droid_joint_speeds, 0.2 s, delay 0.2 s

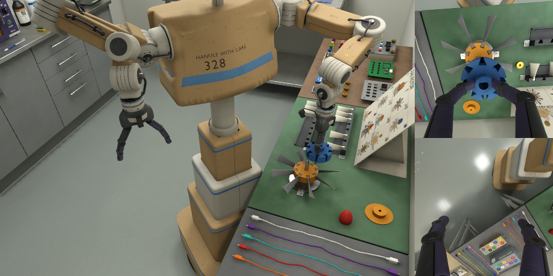R joints -15 131 20 133 -61 28 63, 272 -386 1167, 0 0 -100, 0 100 0, 126, tips 0 -74 146, 0 74 147. L joints 85 30 -103 106 -77 -9 115, 347 217 968, 0 1 -100, -63 78 0, 25, tips 0 21 145, 0 -21 146. Torso joints 640. Base. Camera 1055 -497 1809, -72 28 -63, 42 90 -8

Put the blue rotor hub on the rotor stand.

[-0.03, -0.01, -0.01, 0.01, 0.01, -0.03, 0.01, 0.00, 0.000, 0.000, 0.000, 0.000, 0.000, 0.000, 0.01, -0.09, -0.16, -0.05, 0.16, -0.03, 0.02, 0.92, 0.000, 0.000, 0.000, 0.000, 0.000, 0.000, 0.009, 0.000, 0.000, 0.00]
